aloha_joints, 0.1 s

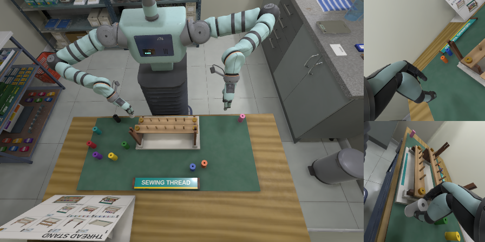R joints 39 76 -53 136 76 -56 31, 337 -171 120, 1 0 -100, 55 83 0, 13, tips 13 21 104, 14 56 105, 5 37 55. L joints 37 106 -30 132 94 -67 72, 396 339 268, 0 0 -100, -100 0 0, 20, tips 13 -17 105, 13 -61 105, 5 -37 62. Torso joints 329. Base. Camera 830 178 913, -48 -5 -88, -1 100 -5
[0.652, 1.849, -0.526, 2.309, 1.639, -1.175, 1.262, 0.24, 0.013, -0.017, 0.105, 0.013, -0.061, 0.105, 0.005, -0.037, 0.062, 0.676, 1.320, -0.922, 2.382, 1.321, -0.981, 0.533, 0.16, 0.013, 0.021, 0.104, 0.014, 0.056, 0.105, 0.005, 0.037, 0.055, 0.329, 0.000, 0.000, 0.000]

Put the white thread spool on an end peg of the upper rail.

[0.652, 1.847, -0.527, 2.307, 1.639, -1.175, 1.261, 0.24, 0.013, -0.016, 0.105, 0.013, -0.061, 0.105, 0.005, -0.037, 0.062, 0.827, 1.215, -0.922, 2.421, 1.326, -1.210, 0.894, 0.00, 0.014, 0.038, 0.099, 0.016, 0.039, 0.100, 0.005, 0.037, 0.053, 0.329, 0.000, 0.000, 0.000]
